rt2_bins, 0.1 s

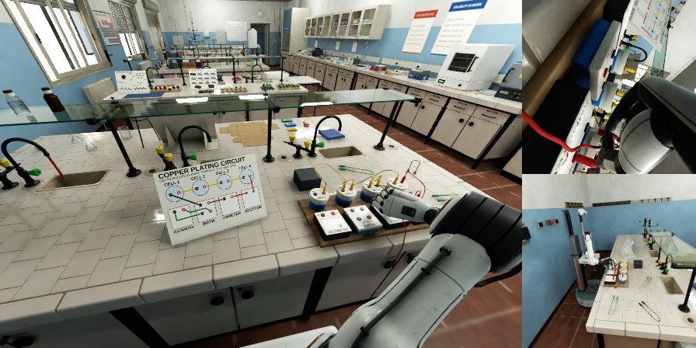R 552 -510 1005, 88 -31 -36, 34 94 3, 0, tips 24 52 155, 26 78 157, 9 64 89, -14 61 80, -31 59 72. Base. Camera 27 138 1599, 80 -15 -58, -18 -98 0

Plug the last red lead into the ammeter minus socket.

0 128 128 127 128 128 128 255 128 128 128 128 128 128 128 128 128 128 128 128 128 128 128 128 128 128
